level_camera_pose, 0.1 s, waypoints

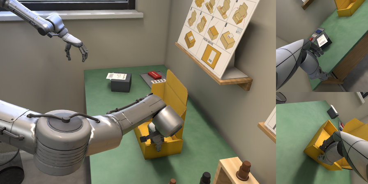R 95 636 664, 16 99 4, -27 0 96, 4, tips 17 39 134, 26 59 135, 6 60 136, -12 59 131. L -348 526 1257, 0 100 2, -100 0 5, 68, tips 12 -9 134, 25 -94 135, 7 -93 135, -11 -94 131. Base. Camera 1495, 2 51 86, 100 -3 0
R524659416516599504473500596004t500500500i500500500m500500500r500500500 L413631564500600502400500505068t500500500i500500500m500500500r500500500 B500500500

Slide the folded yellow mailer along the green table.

R524659416517598504474500597000t500508498i499495499m500498499r500498499
